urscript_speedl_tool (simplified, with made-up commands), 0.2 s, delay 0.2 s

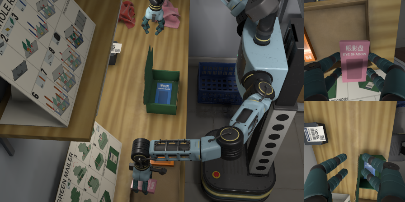R -35 1164 1375, -13 99 2, 98 13 -13, 30, tips 19 -23 131, 19 23 131, -19 23 131, -19 -23 131. L -77 1307 625, -2 100 -9, -22 -9 -97, 51, tips 19 34 131, 19 -33 131, -19 -34 131, -19 34 131. Base. Camera 2235, -3 78 62, 100 3 0

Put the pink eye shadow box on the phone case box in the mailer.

right: speedl(in_tool([0.000, 0.000, 0.000, 0.00, 0.00, 0.00]), a=5)
right: rq_move(188)
right: set_thumb([0.000, 0.000, 0.000])
right: set_index([0.000, 0.000, 0.000])
right: set_middle([0.000, 0.000, 0.000])
right: set_ring([0.000, 0.000, 0.000])
left: speedl(in_tool([0.027, -0.245, -0.020, 0.00, 0.05, -0.60]), a=5)
left: rq_move(173)
left: set_thumb([0.000, 0.000, 0.000])
left: set_index([0.000, 0.000, 0.000])
left: set_middle([0.000, 0.000, 0.000])
left: set_ring([0.000, 0.000, 0.000])
set_base([0.000, 0.000, 0.00])
